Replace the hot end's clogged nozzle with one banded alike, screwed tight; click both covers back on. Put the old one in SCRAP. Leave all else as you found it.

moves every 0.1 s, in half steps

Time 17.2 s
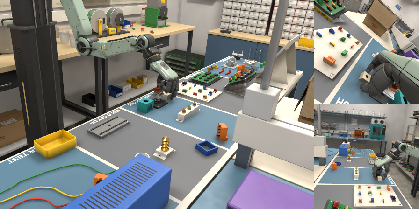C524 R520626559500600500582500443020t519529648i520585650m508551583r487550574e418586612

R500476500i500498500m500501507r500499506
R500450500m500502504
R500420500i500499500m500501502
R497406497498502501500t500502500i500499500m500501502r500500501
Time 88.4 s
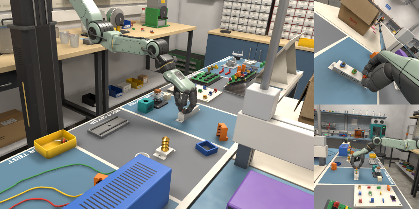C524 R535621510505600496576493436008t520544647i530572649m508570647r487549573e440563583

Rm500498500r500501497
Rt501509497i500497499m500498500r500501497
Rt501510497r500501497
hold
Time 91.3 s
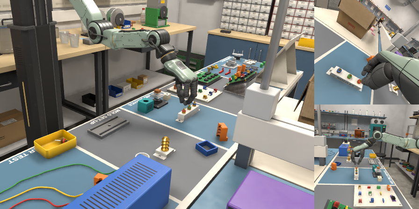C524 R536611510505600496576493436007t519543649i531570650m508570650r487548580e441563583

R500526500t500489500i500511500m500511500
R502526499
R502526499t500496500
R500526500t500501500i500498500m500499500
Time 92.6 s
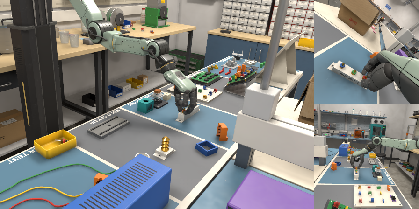C524 R536621510505600496576493436012t519540649i531570650m508572650r487548580e441563583

Rt500500499i500494500m500495500
R500502500t500499500i500493500m500495500
Ri499498499m500494499
Rm500494500
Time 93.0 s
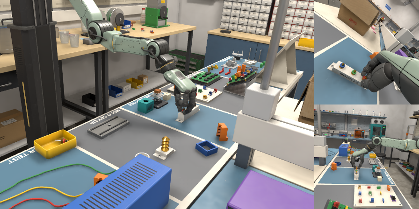C524 R536621510505600496576493436008t519538649i531566650m508566650r487548580e441563583

Rt501506499i499496499m500499500
Rt501511497i499493499m500498499r500500498
Rt502517495i499490497m499496497r500500496
Rt501514496
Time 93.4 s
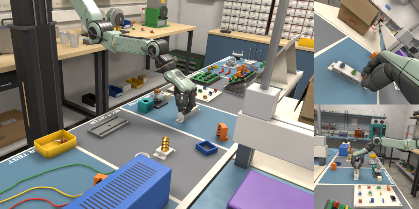C524 R536621510505600496576493436005t519541649i531564651m508566650r487548577e441563583

Rt502515496m499494497r500500496
Rm500494497r500500497
Rr500500497
Rr500501497
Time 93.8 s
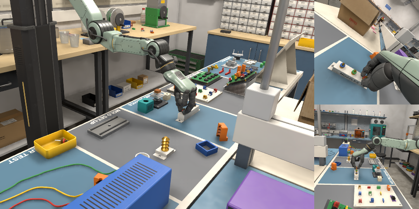C524 R536621510505600496576493436004t519541649i532563650m508566650r487548573e441563583

hold
R500498500r500501497
R500486500
R500476500r500501497
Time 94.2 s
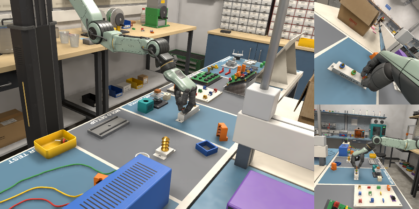C524 R536619510505600496576493436004t519541649i532563650m508566650r487550570e440563583

R500472500
R500468500
R500458500r499502499
R497448503500496500500
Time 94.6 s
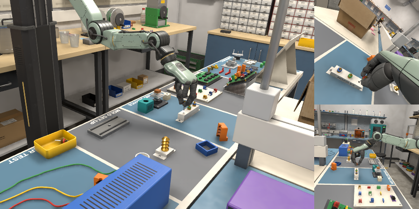C524 R536611510505600496576493436004t519541649i532563650m508566650r486551568e440563583

R489442515500486500500
R482448524500472500500
R477466528501454502500
R473484530501442502500
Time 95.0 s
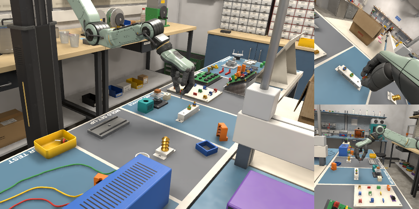C524 R532601516506600496591493458004t519541649i532563650m508566650r486552567e437565583

R469496531502440499500
R469500536502440499500
R468500538503438501500
R468500538503438501500
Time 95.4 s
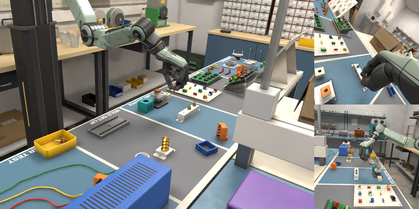C524 R525601524507600499600493503004t519541649i532563650m508566650r486552567e433565579

R468502538503438501500
R468502538503438501500
R468500538503438501500
R468500538503438501500
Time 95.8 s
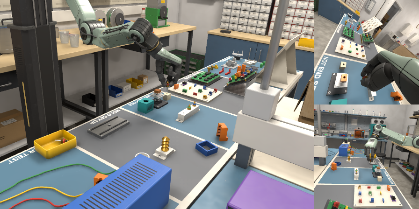C524 R518601532506600503588493548004t519541649i532563650m508566650r486552567e433562575

R468500538503440501500
R468502538503440501500
R470502538503442501500
R476502531501450502500
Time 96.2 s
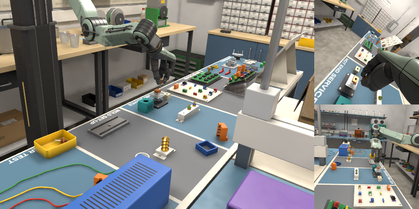C524 R511601541505600505559493581004t519541649i532563650m508566650r486552567e436558573

R483508522501466502500
R492512512501482502500
R496508506501492502500
R499504503
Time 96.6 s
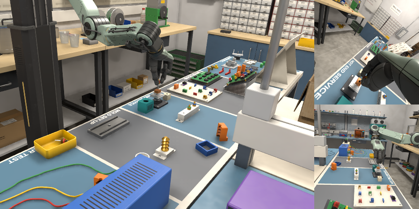C524 R509603543503600506548493587004t519541649i532563650m508566650r486552567e438556572

hold
hold
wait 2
R498506501502500499500
R498510501
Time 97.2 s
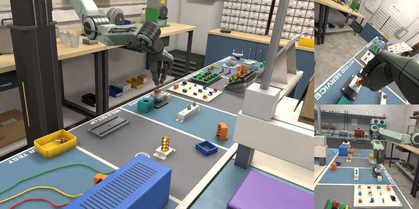C524 R509603543503600506548493587004t519541649i532563650m508566650r486552567e438556572

R498510501
R500510500
R500510500
R500510500
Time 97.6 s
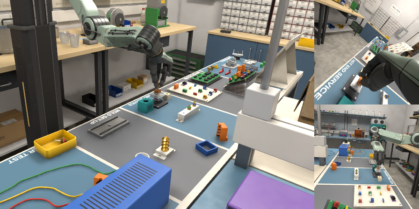C524 R509606543503600507548493587004t519541649i532563650m508566650r486552567e438556572

R500510500
R500510500
R500508500
R500508500
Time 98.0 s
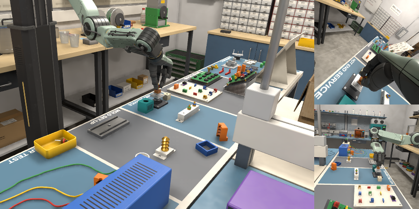C524 R509608543503600507548493587004t519541649i532563650m508566650r486552567e438556572

R500510500
R500510500
R500506500
hold
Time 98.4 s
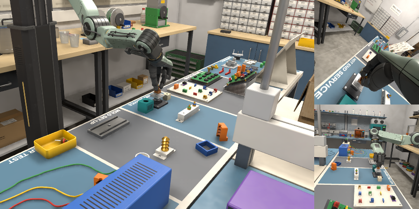C524 R509609543503600507548492587004t519541649i532563650m508566650r486552567e438556572

hold
R500504500500526500500
R498504501500552500500
R498504501500560500500
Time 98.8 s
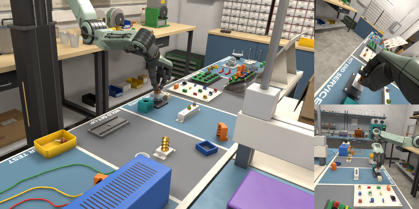C524 R509609543504600506564493577004t519542649i532563650m508566650r486552567e433563576

R498506501500566500500
R499506503500574500500
R499504503500578500500
R501504502500578500500
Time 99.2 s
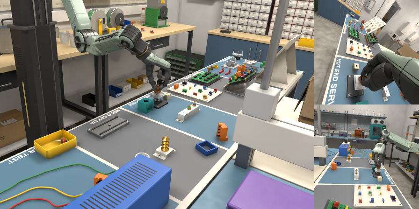C524 R509609543506600503594493533004t519542649i532563650m508566650r486552567e422576588

R501506502500578500500
R501504502499576498500t503514495i497494498m499493496
R501504502499574498500
R501504502500570500500
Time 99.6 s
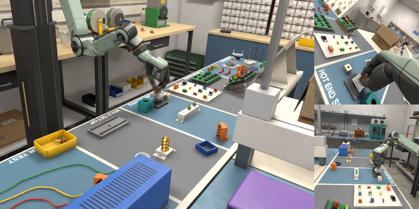C524 R509609543508600499597493477004t519542648i531564650m507566649r486552567e415584601

R500504500500568500500
R500504500498568501500
R503504501498568501500
R502504499498568501500
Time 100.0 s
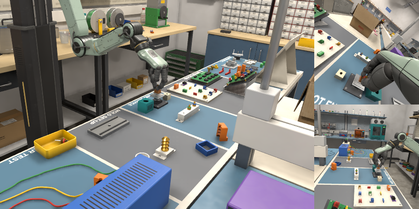C524 R509609544506600496573493432004t519542648i531564651m507566649r486552567e415586609

R500504500498568501500
R500504500500570500500
R502504499501570502500
R502504499499574503500
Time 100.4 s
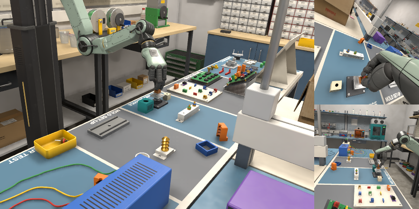C524 R509609543504600494530493405004t520542648i531564651m507565649r486552567e422584611

R502504499499578503500
R502504499501582502500t501514496i498492497m500495498
R502504499501582502500
R500504500501576502500t501510497i499494498m500496498
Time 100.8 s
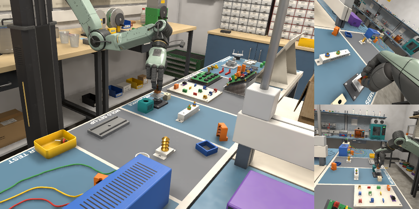C524 R509610543499600493464493407004t519542648i531564650m507566649r486552567e441573608

R500504500501550502500t501503499i500499499m500499499
R500504500501522502500t501500500i500501500m500500499
Rt501499500
Rt501499500i499501500m500501500
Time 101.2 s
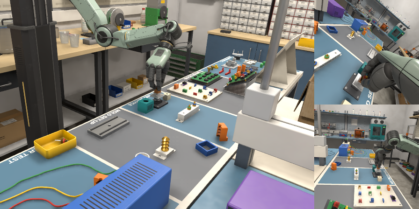C524 R509610543497600493449493414007t519540648i531566651m507567649r486552567e444571607

Ri499501500
Rt500497500i499503500m500504501
R500500500t500493500i500509500m500509501r500498504
Ri500513499m500510501r500499506
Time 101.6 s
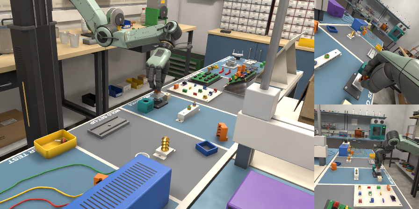C524 R509610543497600494449493414014t519537648i530569651m507571649r486552568e444571607

Rt500497500i500510499m501506500r500499506
R500498500500494500500t500501500i500503499m501501500r501499506
R500496500500466500500t500503500i500498500r501499505
R498496501502436499500r501498505
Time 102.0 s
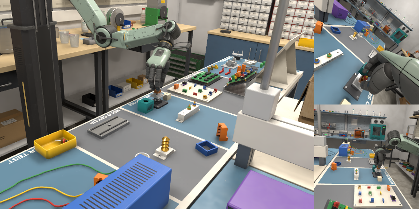C524 R509610543497600493459493409023t519535648i530578650m508576650r487550576e441573608

R494496500502422499500
R496496500500420500500r500499502
R498500501500420500500
R500502500500424500500
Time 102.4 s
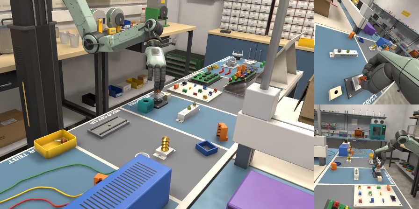C524 R509609543500600494518494402021t519536648i530576650m508576650r487548580e426583610

R499500498499428498500
R497500499501430497500
R497500499501430497500
R499500498499430498500
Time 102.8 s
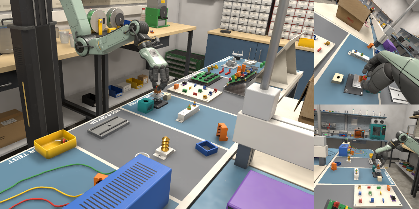C524 R509609543504600495566494425021t519536648i530576650m508576650r487548580e416586609

R500500500500432500500
R500500500502432499500
R499500498502430499500
R499500498502430499500
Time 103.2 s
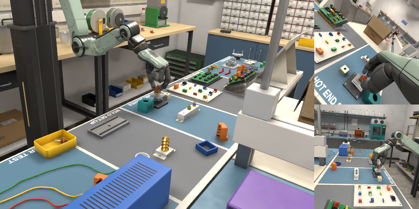C524 R509609543505600497595494469021t519536648i530576650m508576650r487548580e415585603

R499500498502428499500t500503500i500496500m500496500
R501500497502424499500t500504500
R501500497502422499500t500504500i500495500m500495500
R499500498503422501500t500504500i500495500m500495500
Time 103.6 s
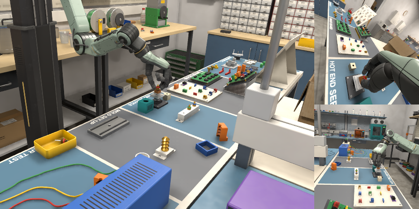C524 R509609543506600501597494525014t519539648i530572650m508572650r487548580e421578591

R499498498503422501500t500499500i500495500m500495500
R502498499503426501500i500495500m500495500
R500498500503432501500i500499500m500495500
R500498500500436500500t500505499i500498499m500499499
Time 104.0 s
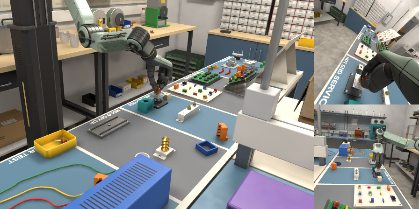C524 R509609543504600504569494572010t519538648i531568650m508567650r487548580e432565578

R500498500500442500500t501511498i499496498m500498498r500500497
R498498501501466502500t501515496i499493497m499496497r500500496
R498498501501496502500
R498498501500526500500t501513496i499493498m499494498r500500496
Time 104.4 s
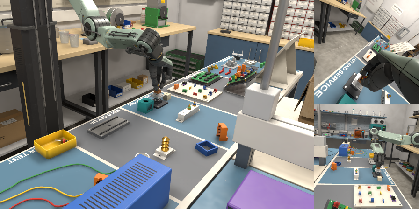C524 R509609543503600506548494587005t519542648i531567649m508566649r487548576e438557573

R499498503500550500500t501508498i499495499m500497499
R499498503500562500500t501509498m500496499r500500497
R499500503500568500500t502511497i498494498m500496498r500501497
R499500503500574500500t503513496m500495497r500501497
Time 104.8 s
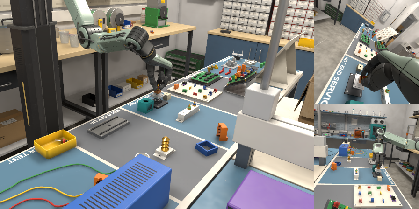C524 R509609543504600504581494559005t518542648i531567650m508566649r487549572e428570581

R499500503499578498500r500501497
R501500502499578498500r500501497
R501498502500578500500
R501498504498576501500
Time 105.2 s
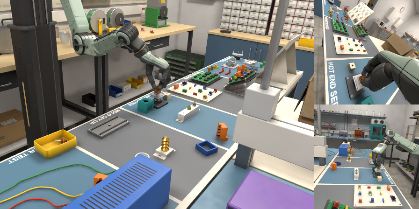C524 R508609543505600501600494504005t519542648i531567650m508566649r487550569e419581595

R501500502497572499500i499493497r499502499
R501500502499570498500
R503498501497568499500
R503498501498568501500
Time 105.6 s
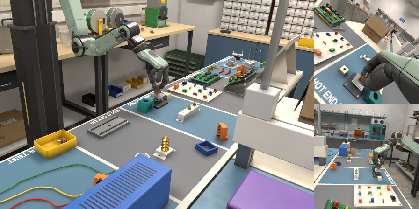C524 R508609543505600498588494453004t519542648i531567649m508566649r486552568e415586605

R503498501498570501500
R503498501498570501500
R503498501498570501500
R503498501498570501500
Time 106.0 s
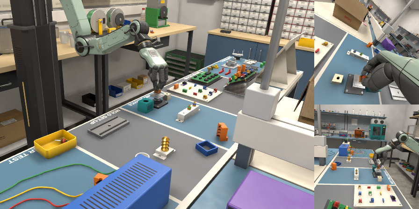C524 R508609543503600496552495415004t519543648i531567649m508566649r486552568e418585610

R503498501498572501500
R504500499498576501500i498493498m500496499
R504498499500580500500
R504498499501582502500
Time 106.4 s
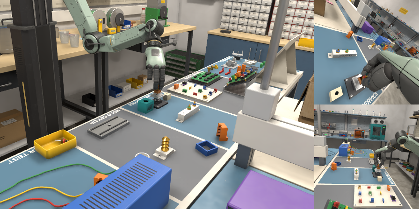C524 R509609544500600495490495401005t519542648i531567650m508566649r486552568e434578609

R504500499499584503500
R502498499499572503500t502507498i499496499m500498499
R502498499501542502500t500501500i500501500m500500499
R501498497501516502500t500499500m500501500
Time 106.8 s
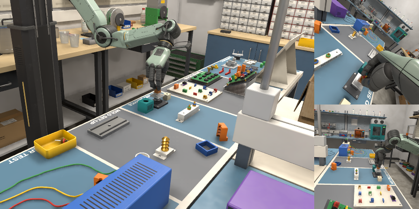C524 R509609544497600495451494413006t518542648i531567650m508566649r486552568e443571606

Ri500501500
R500500500500502500500t501500500i500501500m500501500
R500500500t501500500i500502500m500502500
Rt501496500i500505500m500505500
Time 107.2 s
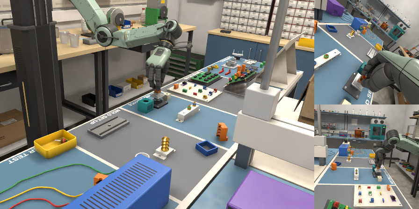C524 R509609543497600495448494414009t518540649i531569650m508568649r486552568e444570606

Rt501494499i500509499m500510500r500498505
Rt501494500i500506500r501497508
Rt500498500m500504500r501497508
R500500500500484500500t500501501r500499506
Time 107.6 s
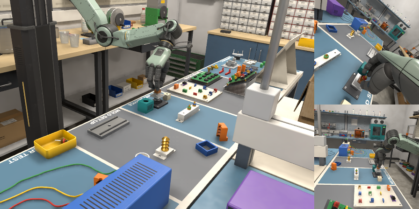C524 R509609543497600495450494414023t519534648i531576650m508577649r487549576e443571607

R500500500500452500500i499500500r500499504
R498500501500428500500m500500501r500500503
R496500501499420498500
R496500501499418498500r500500501
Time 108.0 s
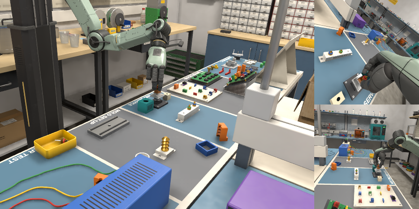C524 R509609543499600495493495400021t519536649i530576650m508577650r487549579e432579610

R497500499499420498500
R499500498499424498500
R500500500499428498500
R500500500499430498500
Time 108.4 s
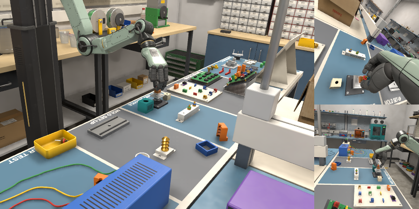C524 R509609543502600495549494413021t519536649i530576650m508577650r487548579e419585610

R499500498500432500500
R499500498502432499500
R499500498501432497500
R499500498501432497500
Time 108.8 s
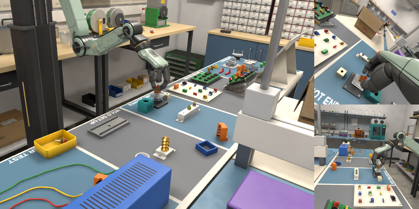C524 R509609543505600496586494449021t519536649i530576650m508577650r487548579e415586606

R499500498502432499500
R499500498502432499500t500503500i500499500m500498500
R500500500502428499500t500506500i500495500m500494500
R500500500503424501500t500506500
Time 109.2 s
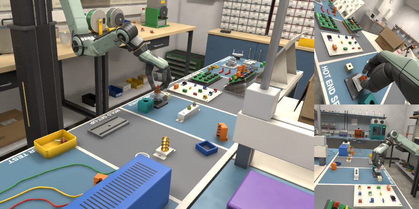C524 R509609543506600499600494500017t519538649i530575650m508574650r487548579e418582596

R501500497503424501500t500506500i500495500m500494500
R501498497502422499500t500501500i500495500m500494500
R501498497502422499500i500495500m500494499
R502498499503426501500t500500499i500495500m500499499
